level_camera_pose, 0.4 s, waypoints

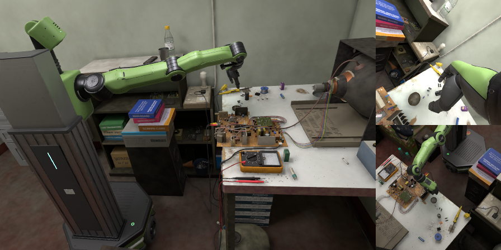R 196 472 1113, 23 97 6, -23 0 97, 40, tips 15 9 124, 15 84 126, 6 44 74, -10 40 66. Camera 1380, -6 53 84, 99 10 0
R549618528523597506477500597040t500500500i500500500m500500500r500500500

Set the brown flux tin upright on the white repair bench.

R550645529527596508471500596039
